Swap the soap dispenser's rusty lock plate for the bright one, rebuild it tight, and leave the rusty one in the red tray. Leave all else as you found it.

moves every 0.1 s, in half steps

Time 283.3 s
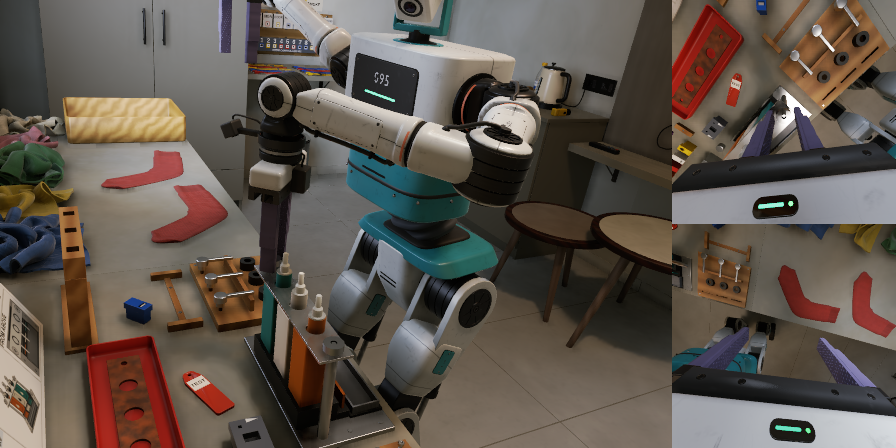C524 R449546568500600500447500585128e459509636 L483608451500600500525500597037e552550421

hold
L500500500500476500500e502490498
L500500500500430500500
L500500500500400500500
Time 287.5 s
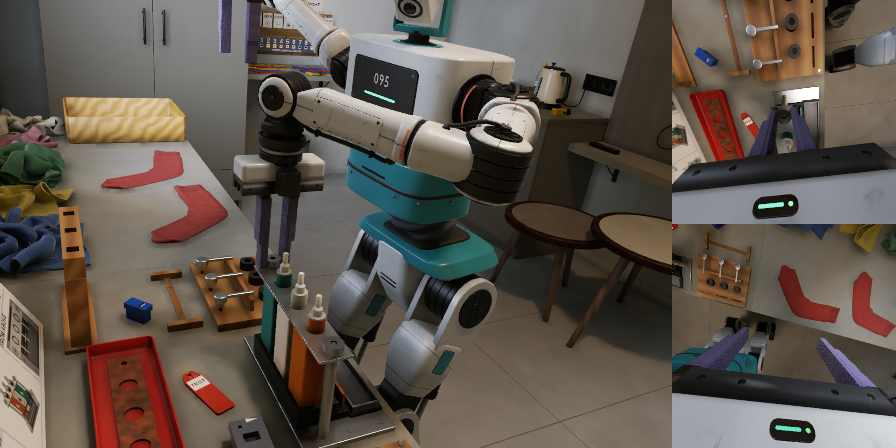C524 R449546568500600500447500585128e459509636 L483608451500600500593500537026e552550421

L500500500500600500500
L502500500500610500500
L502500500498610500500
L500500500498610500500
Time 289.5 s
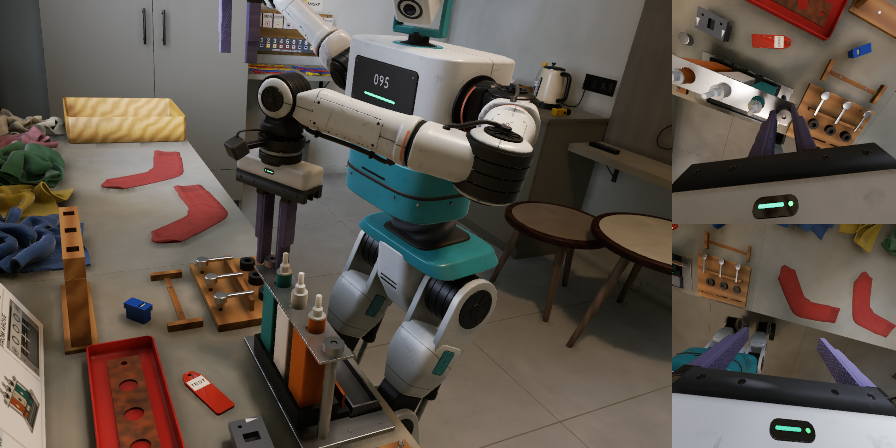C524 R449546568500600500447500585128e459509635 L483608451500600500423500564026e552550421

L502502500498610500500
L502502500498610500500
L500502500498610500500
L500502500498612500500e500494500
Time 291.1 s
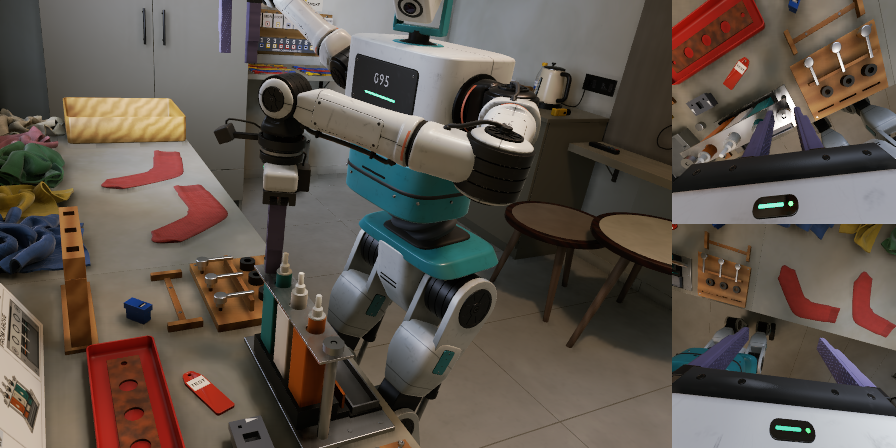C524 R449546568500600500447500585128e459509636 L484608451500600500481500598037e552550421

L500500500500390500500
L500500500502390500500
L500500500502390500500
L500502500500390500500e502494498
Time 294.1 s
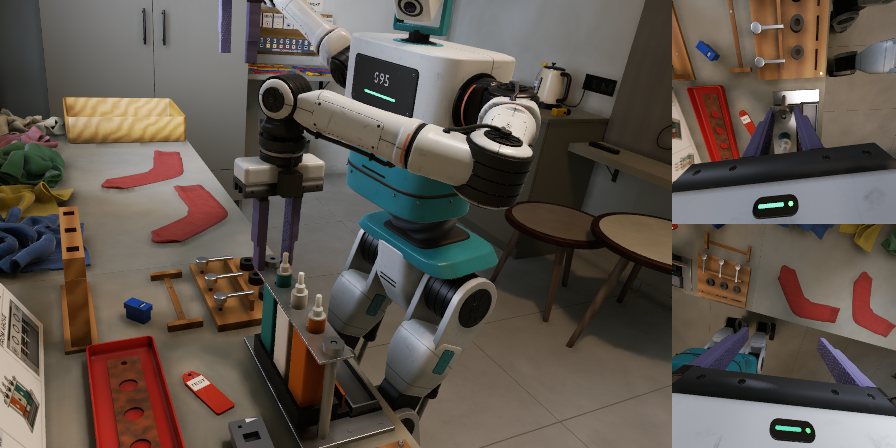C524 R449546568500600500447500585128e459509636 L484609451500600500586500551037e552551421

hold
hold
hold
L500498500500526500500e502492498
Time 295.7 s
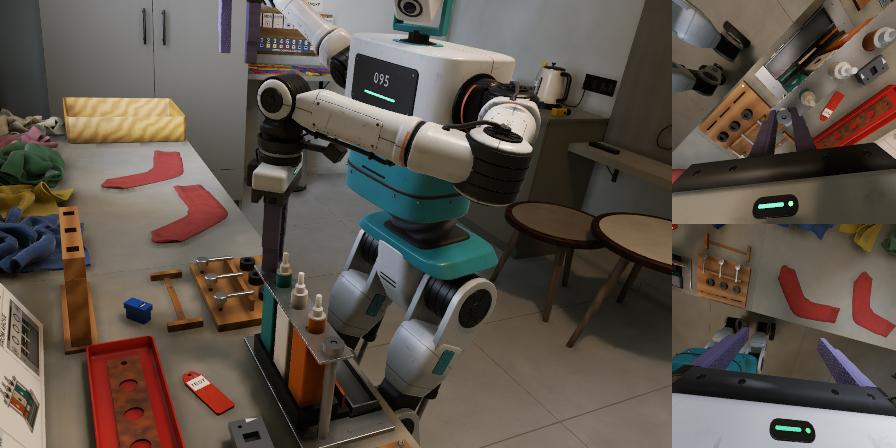C524 R449546568500600500447500585128e459509636 L483609451500600501474501403025e552550421

L502500500498612502500
L502500500498610502500
L502500500498610500500
L502500500498610500500
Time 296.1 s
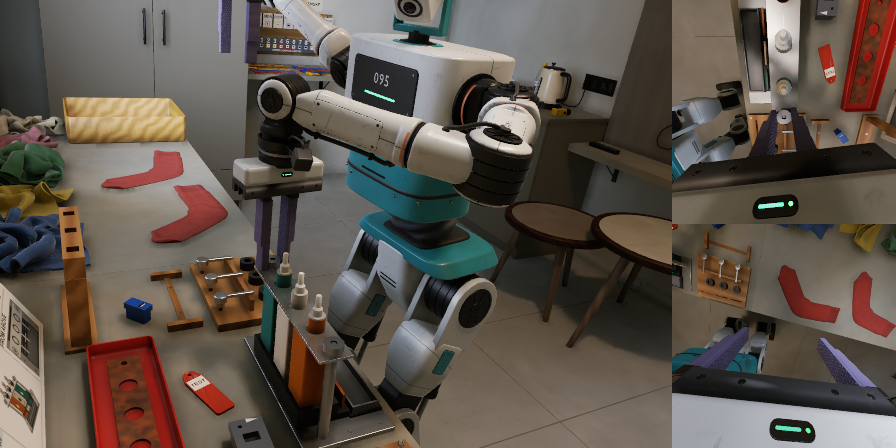C524 R449546568500600500447500585128e459509636 L483609451500600501416500446025e552550421

L500500500498610502500
L500500500498610502500
L500500500498610502500
L500500500498610502500e502490498
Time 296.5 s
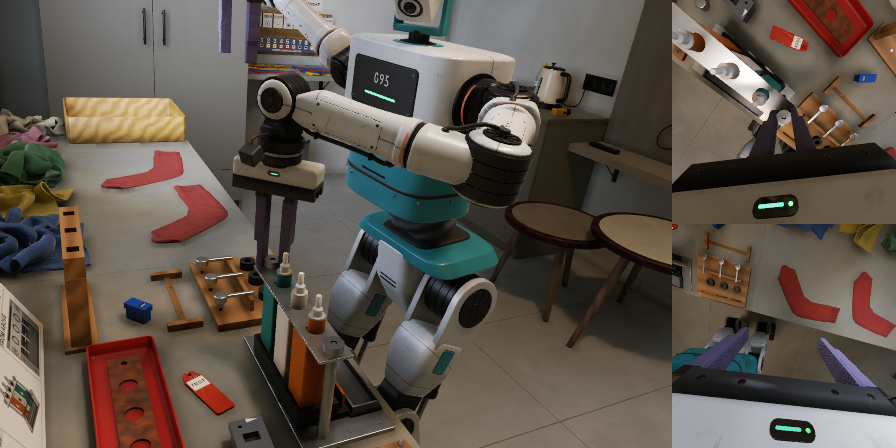C524 R449546568500600500447500585128e459509636 L483609451500600500407500537025e552550421

L500500500498610500500
L500500500498610500500
L500500500498610500500
L500500500498610500500
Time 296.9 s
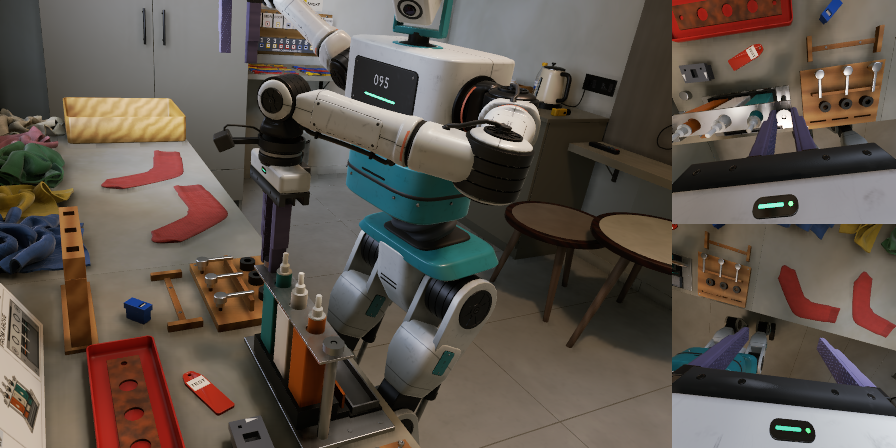C524 R449546568500600500447500585128e459509635 L483609451500600501466500594025e552550421

L500500500498610500500
L500500500498586502500
L500500500498542502500
hold
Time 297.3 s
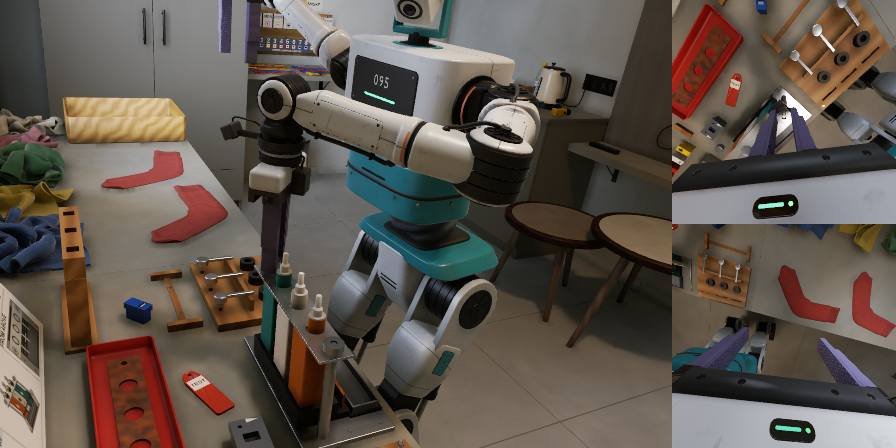C524 R449546568500600500447500585128e459509635 L483609451500600501525499597025e552550421

hold
L500500500498498500512
hold
hold
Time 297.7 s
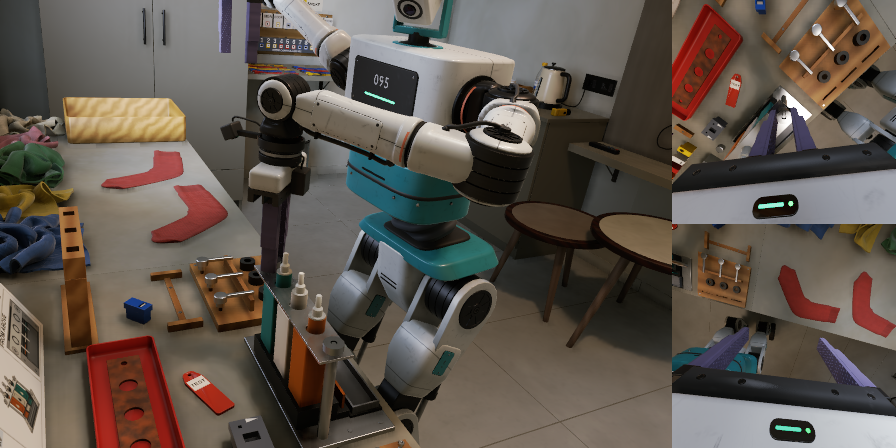C524 R449546568500600500447500585128e459509635 L483609451500600500525500597025e552550421

hold
hold
hold
L500500500500494500500
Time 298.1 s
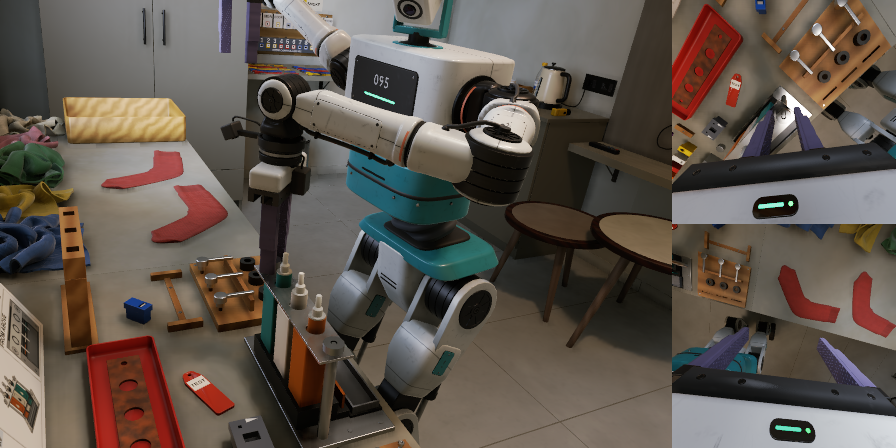C524 R449546568500600500447500585128e459509635 L484609451500600500525500597037e552550421

L500500500500454500500
L500500500500410500500
L500500500502394500500
L500500500502390500500e504496499
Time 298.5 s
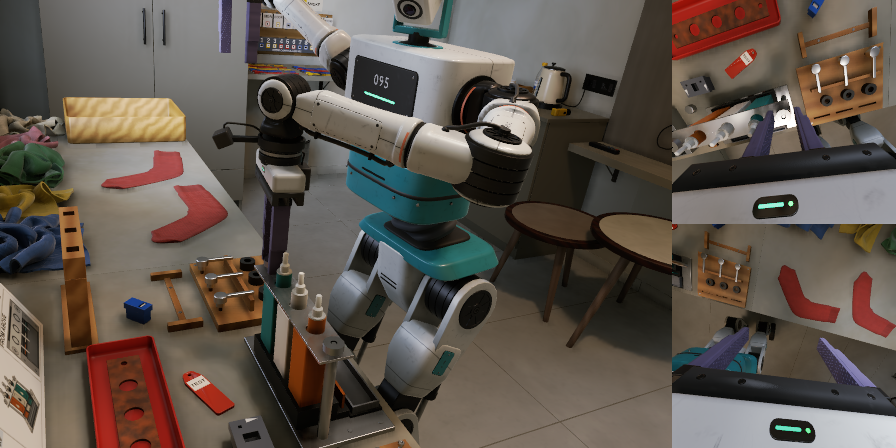C524 R449546568500600500447500585128e459509635 L483609451500600500460500592037e552550421

L500500498500390500500
L500500500500390500500
L500500500502390500500
L500500500502390500500
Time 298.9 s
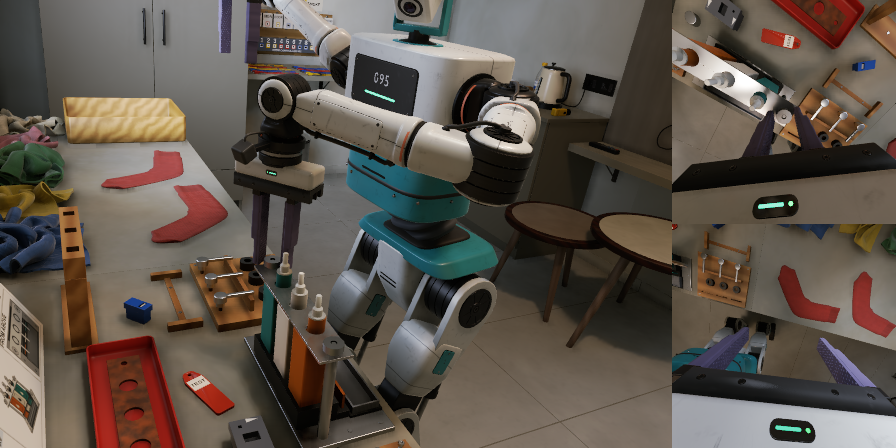C524 R449546568500600500447500585128e459509636 L483609451500600500405500531037e552550421

L500500500500390500500
L500500500500390500500
L500500500502390500500e500494500
L500500500502390500500
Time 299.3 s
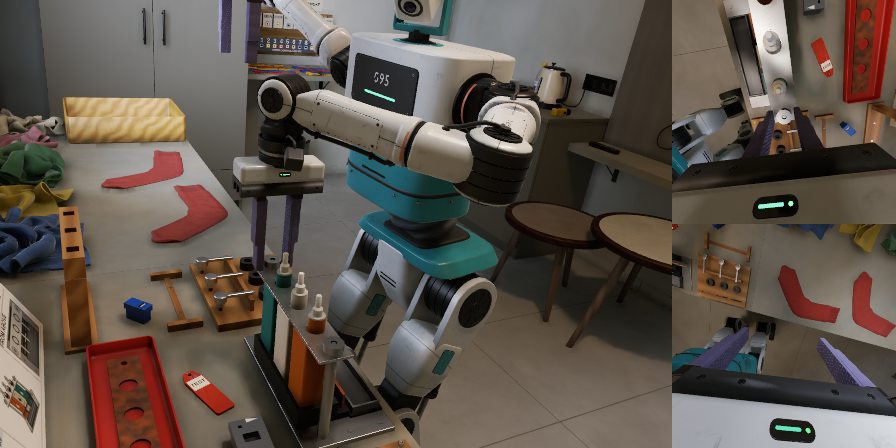C524 R449545568500600500447500585128e459509636 L483609451500600500414500449037e552550421

L500500500500390500500
L500500500500390500500
L500500500500390500500
L500500500500390500500
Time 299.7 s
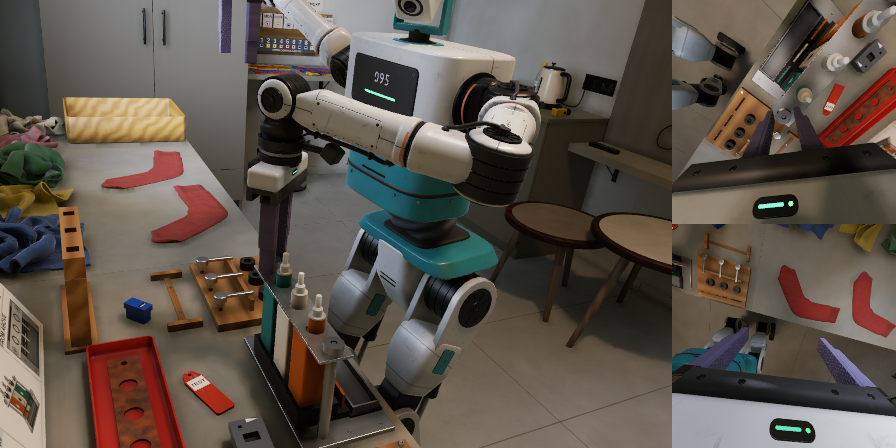C524 R449546568500600500447500585128e459509636 L483609451500600500481500402037e552550421

L500500500502390500500
L500500500502390500500e502494498
L500500500500390500500
L500498500500390500500
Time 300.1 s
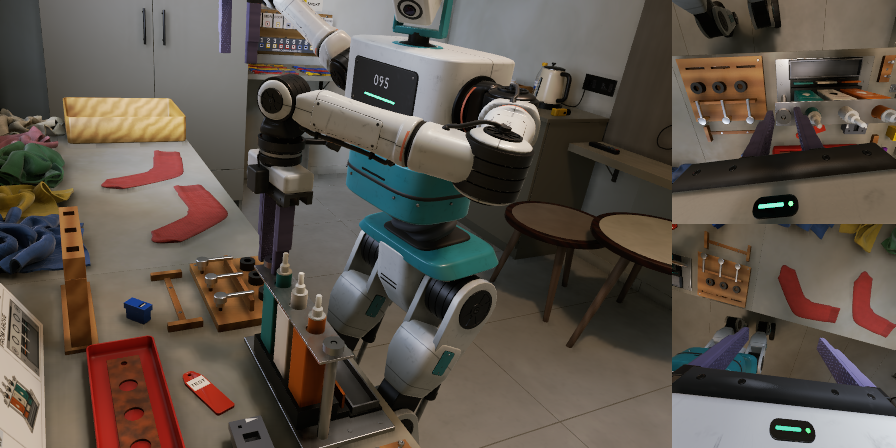C524 R449546568500600500447500585128e459509635 L484609451500600500552500415037e552550421

L500498502500390500500
L500502500500390500500
L500502500500390500500
L500500500502390500500
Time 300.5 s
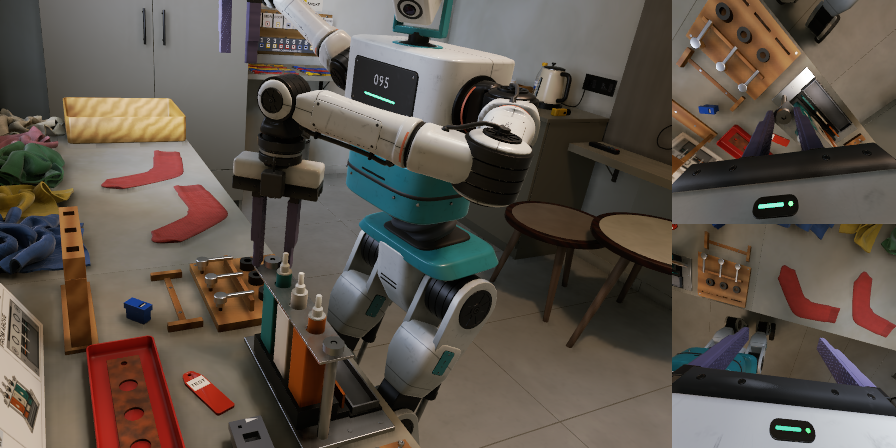C524 R449546568500600500447500585128e459509635 L483609451500600500600500493037e552550421

L500500500502390500500
L500500500500398500500
L500500500500436500500
hold
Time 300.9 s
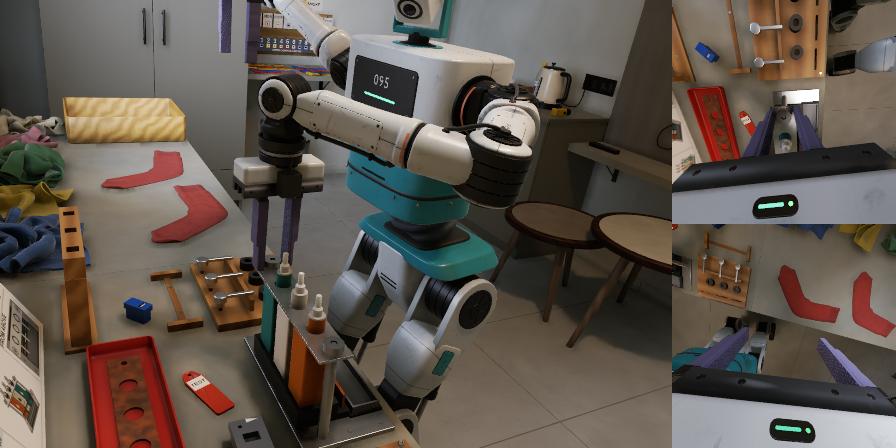C524 R449546568500600500447500585128e459509635 L483609451500600500586500550037e552551421

hold
hold
L500500498500500500463
hold
L500500500
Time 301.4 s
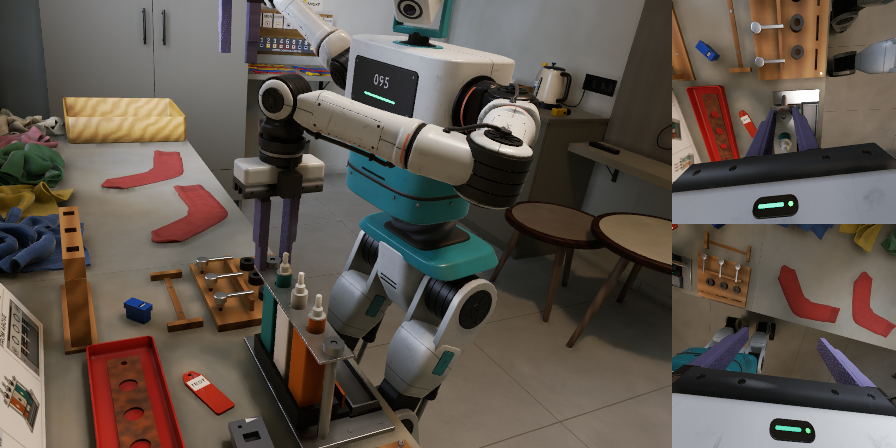C524 R449546568500600500447500585128e459509635 L483609451500600500586500550031e552551421

hold
hold
hold
L500500500500526500500
L500500500498570500500
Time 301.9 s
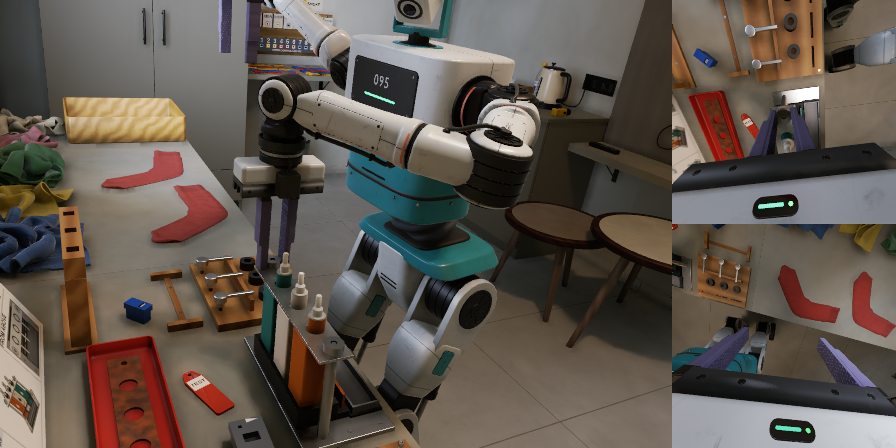C524 R449546568500600500447500585128e459509635 L483609451500600500590500543025e552551421

L500500500498600500500e500494500
L500500500498608500500
L502500500498610500500
L502500500498610500500
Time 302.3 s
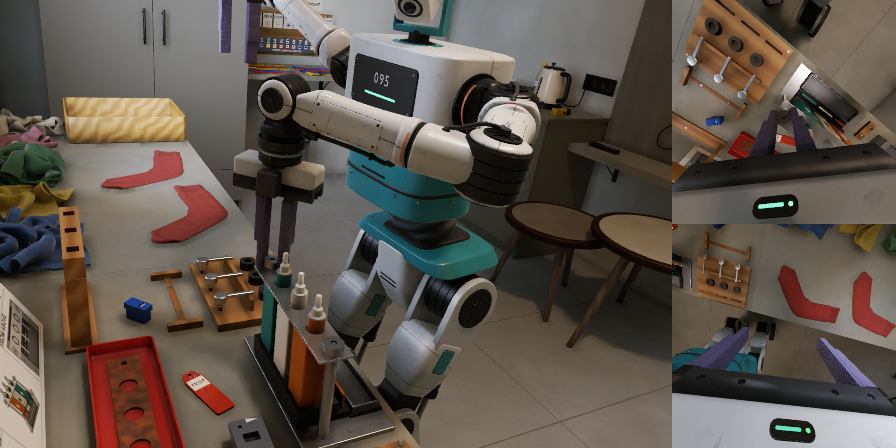C524 R449546568500600500447500585128e459509636 L483609451500600501590500456025e552550421

L502500500498610500500
L502500500498610500500
L502500500498612500500
L502500500498612500500
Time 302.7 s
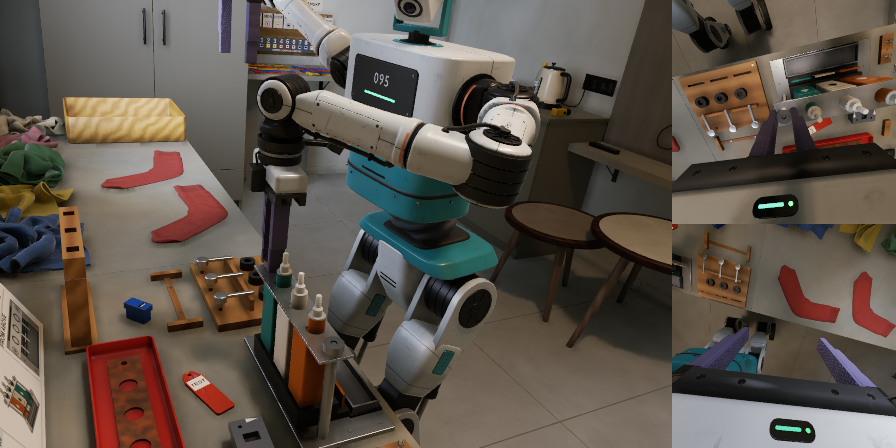C524 R449546568500600500447500585128e459509636 L483609451500600501526501403025e552550421

L502500500498610500500
L502500500498610500500e502490498
L502500500498610500500
L502500500498610500500
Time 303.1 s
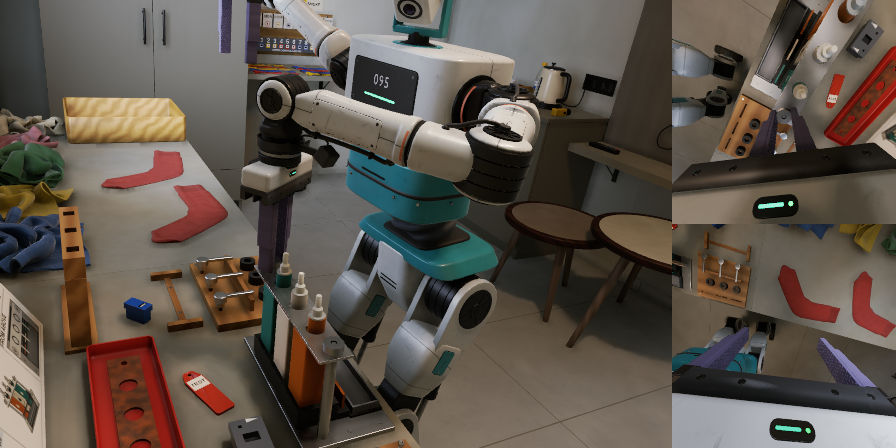C524 R449546568500600500447500585128e459509636 L483609451500600501445501416025e552549421

L502500500498610502500
L502500500498610502500
L502500500498610502500
L502500500498610500500
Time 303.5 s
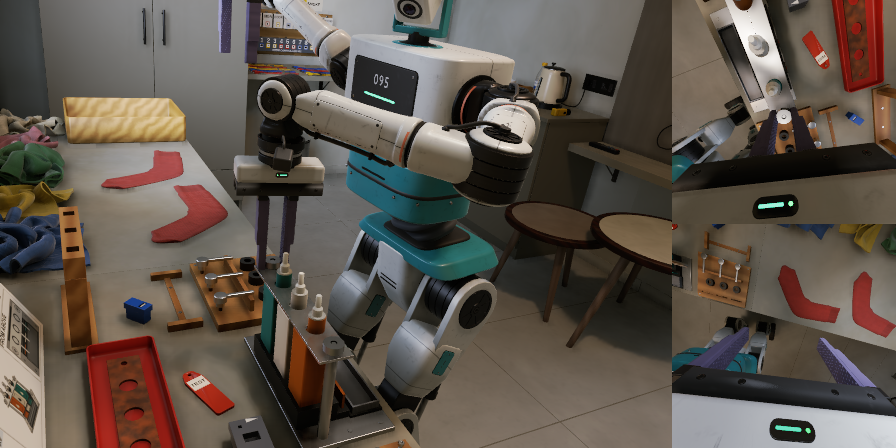C524 R449546568500600500447500585128e459509636 L483609451500600501401500485025e552550421

L500500500498610500500
L500500500498610502500
L500500498498610502500
L500500500498610500500
